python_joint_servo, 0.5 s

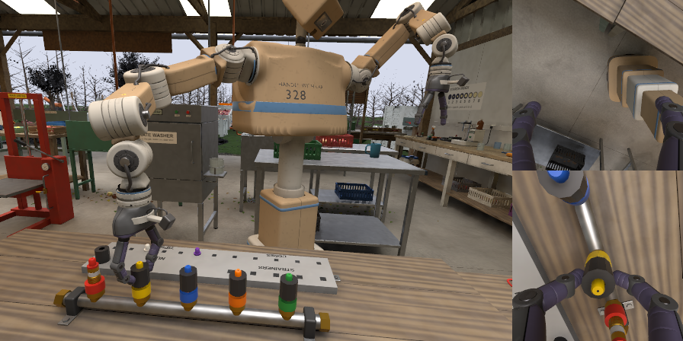R joints 47 62 -59 54 -73 -11 125, 333 -575 948, 0 0 -100, 65 -76 0, 27, tips 0 -22 145, 0 22 146. L joints -16 144 19 126 -51 36 -114, 303 359 1261, 0 0 -100, 0 -100 0, 126, tips 0 75 146, 0 -74 147. Torso joints 702. Base. Camera 848 -580 1275, -87 44 -23, 44 90 4
right.servo_j([0.827, 1.074, -1.025, 0.949, -1.269, -0.187, 2.187])
right.gripper.move(0.027)
right.move_thumb(0.000, -0.022, 0.145)
right.move_index(0.000, 0.022, 0.146)
left.servo_j([-0.276, 2.506, 0.333, 2.195, -0.887, 0.626, -1.986])
left.gripper.move(0.126)
left.move_thumb(0.000, 0.075, 0.146)
left.move_index(0.000, -0.074, 0.147)
torso.move(0.702)
base.move(0.000, 0.000, 0.000)

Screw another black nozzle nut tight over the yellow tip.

right.servo_j([0.767, 1.059, -0.897, 0.937, -1.298, -0.252, 2.938])
right.gripper.move(0.012)
right.move_thumb(0.000, 0.008, 0.130)
right.move_index(0.000, -0.019, 0.123)
left.servo_j([-0.277, 2.507, 0.334, 2.196, -0.886, 0.626, -1.984])
